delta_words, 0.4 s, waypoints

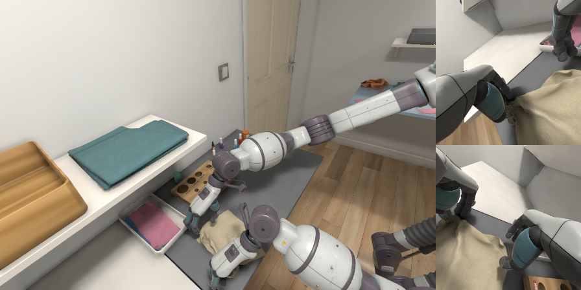R -114 692 476, -8 100 -5, -82 -9 -56, 54, tips 21 21 153, 30 95 155, 6 95 155. L -42 732 309, -8 100 1, 84 6 54, 20, tips 21 -36 153, 30 -76 155, 6 -76 155. Base. Camera 755, -5 57 82, 100 9 0

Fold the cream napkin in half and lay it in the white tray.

R right 0 open 1t500500500i500500500m500500500 L left 6 down 2 near 3 tipaway 0 open 22t501513500i500489500m500489500 B500500500
